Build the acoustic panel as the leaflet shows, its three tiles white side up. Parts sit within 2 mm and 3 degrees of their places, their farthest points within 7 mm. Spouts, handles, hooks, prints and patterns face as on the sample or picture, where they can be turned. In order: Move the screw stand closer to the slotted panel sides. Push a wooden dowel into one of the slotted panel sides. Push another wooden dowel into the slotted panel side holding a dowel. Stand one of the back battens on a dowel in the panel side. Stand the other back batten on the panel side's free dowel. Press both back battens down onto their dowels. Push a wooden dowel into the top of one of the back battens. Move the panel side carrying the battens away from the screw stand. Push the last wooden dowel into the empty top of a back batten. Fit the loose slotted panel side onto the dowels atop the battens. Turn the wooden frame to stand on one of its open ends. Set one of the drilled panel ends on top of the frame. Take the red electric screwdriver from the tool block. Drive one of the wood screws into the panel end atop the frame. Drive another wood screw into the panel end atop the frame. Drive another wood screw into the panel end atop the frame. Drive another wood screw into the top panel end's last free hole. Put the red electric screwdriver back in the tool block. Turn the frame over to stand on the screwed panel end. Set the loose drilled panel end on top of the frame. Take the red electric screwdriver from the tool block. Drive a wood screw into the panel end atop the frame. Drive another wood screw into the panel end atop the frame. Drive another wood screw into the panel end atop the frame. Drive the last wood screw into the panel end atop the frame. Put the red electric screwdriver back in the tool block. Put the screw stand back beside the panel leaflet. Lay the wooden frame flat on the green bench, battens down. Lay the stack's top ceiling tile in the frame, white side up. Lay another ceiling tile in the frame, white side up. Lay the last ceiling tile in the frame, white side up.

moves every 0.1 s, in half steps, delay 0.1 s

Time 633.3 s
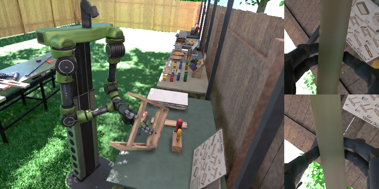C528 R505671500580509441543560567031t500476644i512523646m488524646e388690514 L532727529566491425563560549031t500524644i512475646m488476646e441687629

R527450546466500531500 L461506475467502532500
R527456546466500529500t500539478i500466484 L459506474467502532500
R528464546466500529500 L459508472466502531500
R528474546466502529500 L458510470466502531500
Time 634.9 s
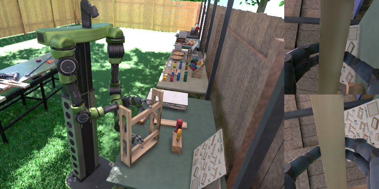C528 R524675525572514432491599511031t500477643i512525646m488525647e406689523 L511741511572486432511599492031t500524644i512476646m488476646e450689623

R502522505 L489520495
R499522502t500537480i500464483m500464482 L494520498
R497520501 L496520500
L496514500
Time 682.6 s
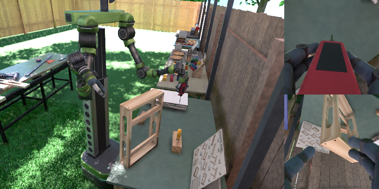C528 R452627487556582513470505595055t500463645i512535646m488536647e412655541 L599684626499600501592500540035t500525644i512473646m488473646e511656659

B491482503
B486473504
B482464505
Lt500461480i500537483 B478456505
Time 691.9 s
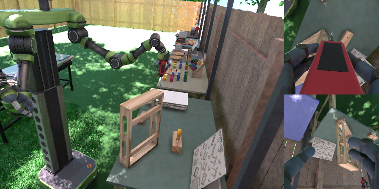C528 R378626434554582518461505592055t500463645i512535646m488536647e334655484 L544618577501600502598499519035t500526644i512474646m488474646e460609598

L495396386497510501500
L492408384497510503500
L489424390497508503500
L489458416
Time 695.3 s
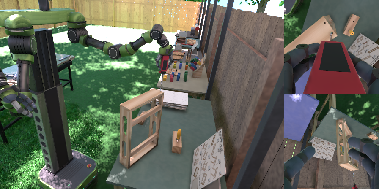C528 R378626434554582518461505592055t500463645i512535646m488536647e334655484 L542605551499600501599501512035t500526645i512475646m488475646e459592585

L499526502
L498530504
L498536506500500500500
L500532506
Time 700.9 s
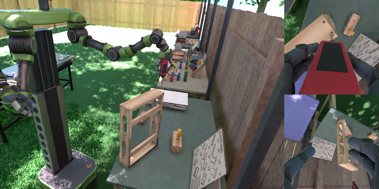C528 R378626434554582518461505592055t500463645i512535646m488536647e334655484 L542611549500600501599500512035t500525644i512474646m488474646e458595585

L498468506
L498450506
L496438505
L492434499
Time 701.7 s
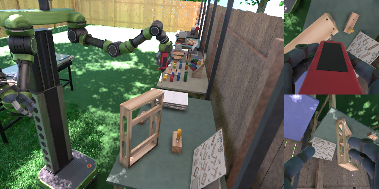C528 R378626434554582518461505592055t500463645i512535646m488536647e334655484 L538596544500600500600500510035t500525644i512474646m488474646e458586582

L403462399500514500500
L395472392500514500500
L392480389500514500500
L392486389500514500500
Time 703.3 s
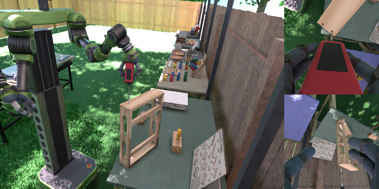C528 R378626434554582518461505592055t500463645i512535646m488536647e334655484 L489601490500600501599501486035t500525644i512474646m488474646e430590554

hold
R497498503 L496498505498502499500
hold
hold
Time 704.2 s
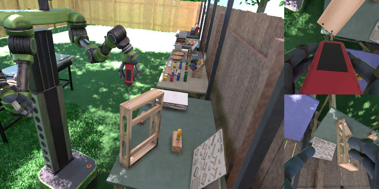C528 R378626434554582518461505592055t500463645i512535646m488536647e334655484 L489602490500600501599500486035t500525644i512474646m488474646e430591554

L500514504
L500510504
hold
L498500506
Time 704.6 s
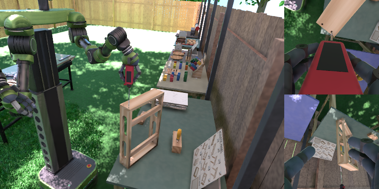C528 R378626434554582518461505592055t500463645i512535646m488536647e334655484 L489604489500600501599500486035t500525644i512474646m488474646e430593554

hold
hold
hold
L498504506
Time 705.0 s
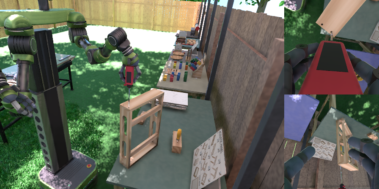C528 R378626434554582518461505592055t500463645i512535646m488536647e334655484 L489605490500600501599500486035t500525644i512474646m488474646e430593554

L496514505501500503500
L496522505
L498526506
L498526506500500500500
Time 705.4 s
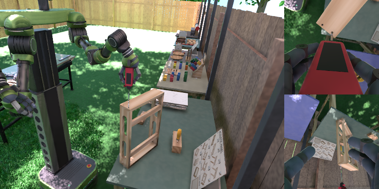C528 R378626434554582518461505592055t500463645i512535646m488536647e334655484 L489608490498600501599502486035t500525644i512474646m488474646e430594554

L498524506
L498516504
hold
hold
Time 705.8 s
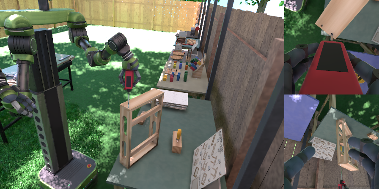C528 R378626434554582518461505592055t500463645i512535646m488536647e334655484 L489611489499600501599501486035t500525644i512474646m488474646e429597555

hold
hold
L498502506
L498508506
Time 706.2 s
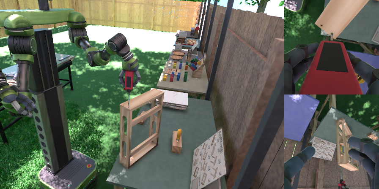C528 R378626434554582518461505592055t500463645i512535646m488536647e334655484 L489611489499600501599501486035t500525644i512474646m488474646e429597555

L498514506
L498520506
L498522506
L498526504
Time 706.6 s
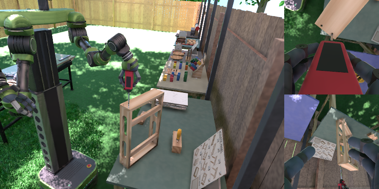C528 R378626434554582518461505592055t500463645i512535646m488536647e334655484 L488612490500600500599501486035t500525644i512474646m488474645e429598555

hold
L501528503
Lt500459477i500535486m500535486
L498530504
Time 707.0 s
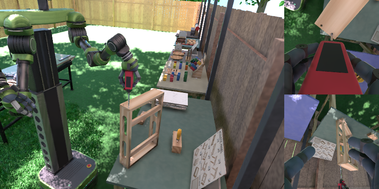C528 R378626434554582518461505592055t500463645i512535646m488536647e334655484 L489612490500600500599500486035t500525644i512473646m488474645e429598555

L498530504
L498532504
hold
L499532502
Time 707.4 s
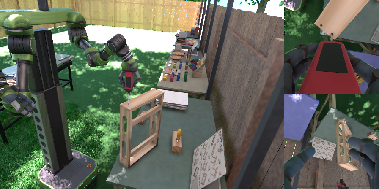C528 R378626434554582518461505592055t500463645i512535646m488536647e334655484 L489612490500600500599500486035t500525644i512473646m488474645e429598555

L499532502
L499532502
L498532504
L498532504
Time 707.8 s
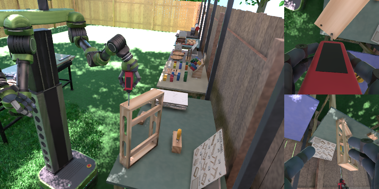C528 R378626434554582518461505592055t500463645i512535646m488536647e334655484 L489613490500600500599500487035t500525644i512473646m488474645e429598555

L498532504
hold
L499532502
L499534502
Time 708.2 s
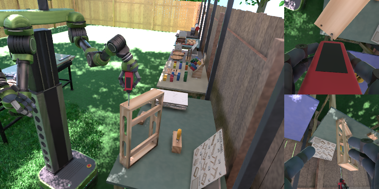C528 R378626434554582518461505592055t500463645i512535646m488536647e334655484 L488613490500600500599500487035t500525644i512473646m488474645e429599555

hold
hold
L498534504
hold
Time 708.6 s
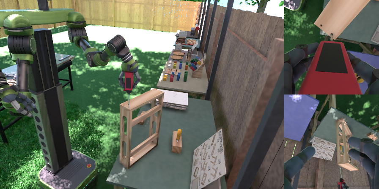C528 R378626434554582518461505592055t500463645i512535646m488536647e334655484 L488614490500600500599500487035t500525644i512473646m488474645e429599555

L498534504
hold
L499534502
L501534503
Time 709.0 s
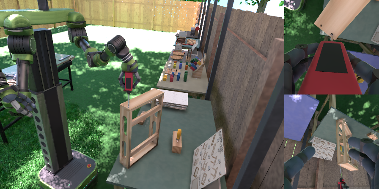C528 R378626434554582518461505592055t500463645i512535646m488536647e334655484 L488614490500600500599500487035t500525644i512473646m488474645e429599555

hold
L500534504
L498534504
L498536504
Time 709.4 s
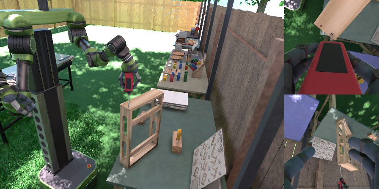C528 R378626434554582518461505592055t500463645i512535646m488536647e334655484 L489614490500600500599500487035t500525644i512473646m488474645e429599555

hold
hold
L499536502
hold
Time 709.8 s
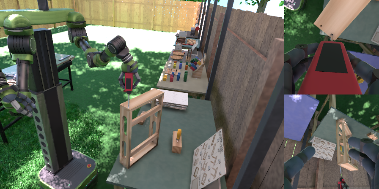C528 R378626434554582518461505592055t500463645i512535646m488536647e334655484 L489615490500600500599500487035t500525644i512473646m488474645e429600555

L499536502
hold
L498536504
L498536504
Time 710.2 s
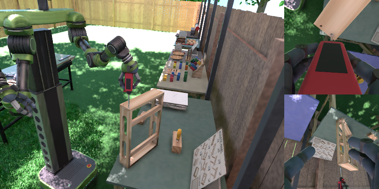C528 R378626434554582518461505592055t500463645i512535646m488536647e334655484 L488615490500600500599500487035t500525644i512473646m488474645e429600555

L498538504
hold
hold
L499538502
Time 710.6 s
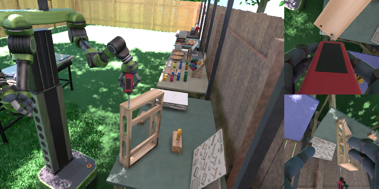C528 R378626434554582518461505592055t500463645i512535646m488536647e334655484 L488615490500600500599500487035t500525644i512473646m488474645e429600555

hold
L499538502
hold
L501538503
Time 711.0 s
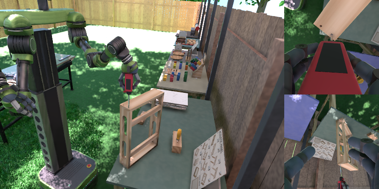C528 R378626434554582518461505592055t500463645i512535646m488536647e334655484 L488616490500600500599500487035t500525644i512473646m488474645e429600555

L499540502
hold
L498540504
hold
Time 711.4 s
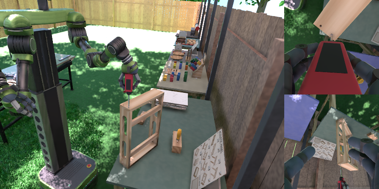C528 R378626434554582518461505592055t500463645i512535646m488536647e334655484 L488616490500600500599500488035t500525644i512473646m488474645e429600555

L498540504
L499540502
L499540502
L499542502
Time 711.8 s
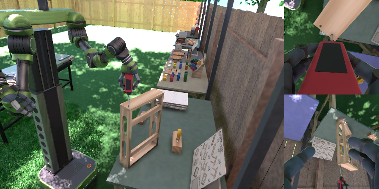C528 R378626434554582518461505592055t500463645i512535646m488536647e334655484 L488616490500600500599500488035t500525644i512473646m488474645e429600556

hold
hold
hold
hold
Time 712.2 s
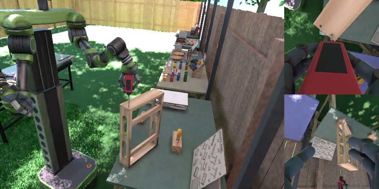C528 R378626434554582518461505592055t500463645i512535646m488536647e334655484 L488617490500600500599500488035t500525644i512473646m488474645e429601556

L501540503
hold
hold
L498540504
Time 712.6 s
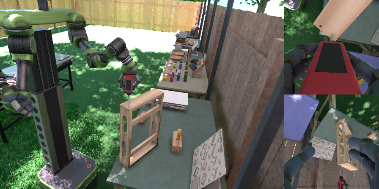C528 R378626434554582518461505592055t500463645i512535646m488536647e334655484 L489617490500600500599500488035t500525644i512473646m488474645e429601556

hold
L498540504
L499540502
L499540502
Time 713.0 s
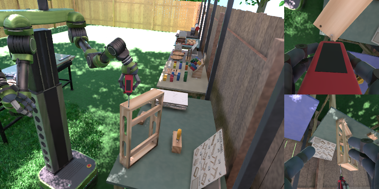C528 R378626434554582518461505592055t500463645i512535646m488536647e334655484 L488617490500600500599500488035t500525644i512473646m488474645e429601556

L499540502
hold
L499540502
hold
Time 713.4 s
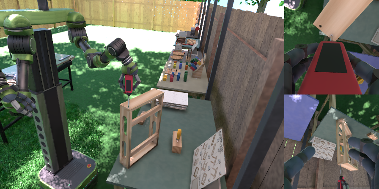C528 R378626434555582518461505592055t500463645i512535646m488536647e334655484 L488617490500600500599500488035t500525644i512473646m488474645e429601556

L499542502
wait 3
L499544502
hold
hold
L501522503
L501500503
L501474503
L499448502
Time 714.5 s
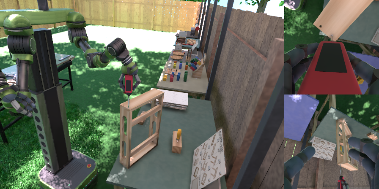C528 R378626434554582518461505592055t500463645i512535646m488536647e334655484 L489617490500600501599500488035t500525644i512473646m488474645e429600555

L497422507
L494406519499502497500
L491422554501496492500
L490450591505490487500
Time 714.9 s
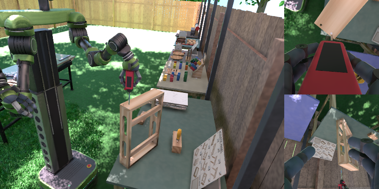C528 R379626433554582518461505592055t500463645i512535646m488536647e334655484 L489607490499600501599501486035t500525644i512473646m488473646e430595554

L495486623507486483500
L499514640509484484500
L502536648508482486500
L503548650507482488500
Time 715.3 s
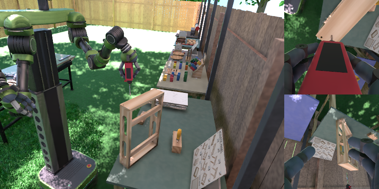C528 R378626434554582518461505592055t500463645i512535646m488536647e334655484 L488605507507600504599493493035t500525644i512473646m488473646e429610560

L503556650507482488500
L503560650506484490500
L506564648506484492500
L510568645505484493500
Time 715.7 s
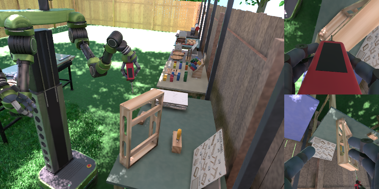C528 R378626434554582518461505592055t500463645i512535646m488536647e334655484 L489613528513599508599487501035t500525644i512473646m488473646e429627570

L513572642505484493500
L514576640504486495500
L515578638504486495500
L515578636502486496500
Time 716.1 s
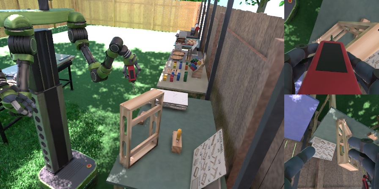C528 R378626434554582518461505592055t500463645i512535646m488536647e334655484 L491624549516598511598484508035t500525644i512473646m488473646e427640583

L516580634502486496500
L519580633501488498500
L519584631500488500500
L519584631498488499500
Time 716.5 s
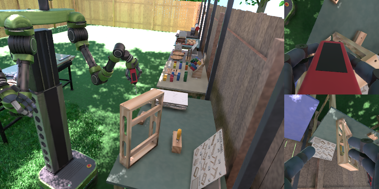C528 R378626434554582518461505592055t500463645i512535646m488536647e334655484 L495638571516598513597482516035t500525644i512473646m488473646e423651597

L521586628497488501500
L523588628497488501500
L524590627497490503500
L524592625497490503500
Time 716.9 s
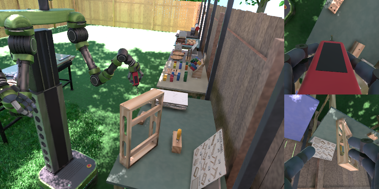C528 R378626434554582518461505592055t500463645i512535646m488536647e334655484 L498650588515598512596483521035t500525644i512473646m488473646e418659610

L525594623497490503500
L526596621496490505500
L527598617496490505500
L527598617495492507500
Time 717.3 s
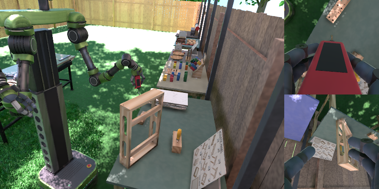C528 R378626434554582518461505592055t500463645i512535646m488536647e334655484 L502664606512599511595485526035t500525644i512473646m488473646e412663620

L529600614493492506500
L530602612493492506500
L529606609493492506500
L529606607493492506500
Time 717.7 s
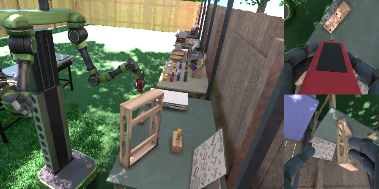C528 R378626434554582518461505592055t500463645i512535646m488536647e334655484 L507680623508599508595490531035t500525644i512473646m488473646e409665627

L530610605492494508500
L530612601492494508500
L529616597492494508500
L531618588492494508500
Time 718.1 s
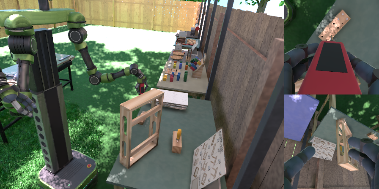C528 R378626434554582518461505592055t500463645i512535646m488536647e334655484 L511697638503600504594495534035t500525644i512473646m488473646e410664631

L527620576494496508500
L522616561495496507500
L513600542
L506576522
